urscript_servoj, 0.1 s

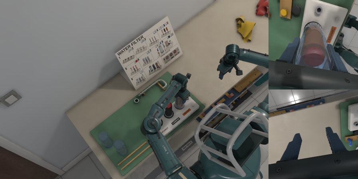R joints 103 78 -82 116 102 -107 40, 361 -360 1063, 0 0 -100, 0 100 0, 54. L joints 101 -7 -102 69 105 -82 165, 452 -109 968, 0 0 -100, -100 -2 0, 58. Torso joints 380. Base. Camera -39 374 2393, 44 -20 -88, -62 -78 -13
servoj([1.7949, 1.3654, -1.4233, 2.0317, 1.7777, -1.8743, 0.6993]) # right
rq_move(129) # right
servoj([1.7702, -0.1213, -1.7741, 1.2054, 1.8402, -1.4318, 2.8755]) # left
rq_move(122) # left
set_torso([0.380])
set_base([0.000, 0.000, 0.0000])

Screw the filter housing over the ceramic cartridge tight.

servoj([1.7696, -0.1198, -1.7722, 1.2080, 1.8381, -1.4324, 2.8598]) # left
rq_move(145) # left
set_base([0.000, 0.000, -0.0001])
